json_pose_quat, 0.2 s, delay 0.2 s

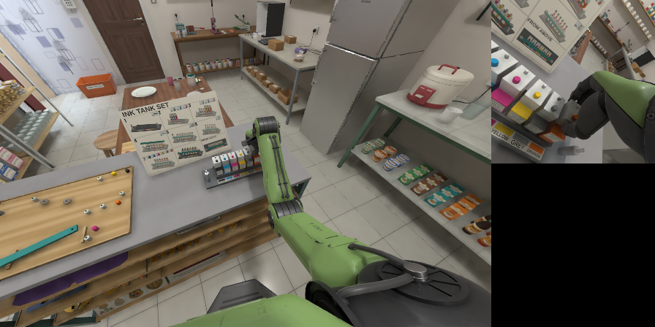R 656 -171 106, 4 -15 -99, 99 17 1, 36, tips 16 22 124, 24 73 125, 6 73 125, -10 43 55. Base. Camera 127 -17 622, 65 -14 -75, -21 -98 0
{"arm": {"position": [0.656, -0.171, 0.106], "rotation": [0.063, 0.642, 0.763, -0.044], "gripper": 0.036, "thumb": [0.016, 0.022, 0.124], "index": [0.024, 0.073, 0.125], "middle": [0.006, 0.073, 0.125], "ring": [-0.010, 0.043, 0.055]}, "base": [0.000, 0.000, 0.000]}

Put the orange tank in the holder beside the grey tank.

{"arm": {"position": [0.657, -0.171, 0.092], "rotation": [0.059, 0.645, 0.760, -0.045], "gripper": 0.021, "thumb": [0.016, 0.028, 0.123], "index": [0.024, 0.070, 0.124], "middle": [0.006, 0.070, 0.124], "ring": [-0.010, 0.042, 0.056]}}
